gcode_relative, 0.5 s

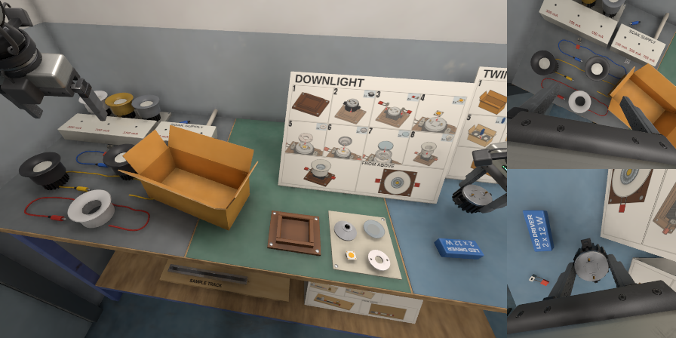R 495 -466 886, 14 -3 -99, 96 26 13, 57. L 474 412 1059, 33 15 -93, 17 -98 -9, 110. Base. Head 6 46. Camera 120 8 1306, 69 7 -72, 11 -99 0

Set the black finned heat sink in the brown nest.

T1 G91 G1 X-54.9 Y96.0 Z32.7 A-0.1 B-9.2 C-4.5 S47.0
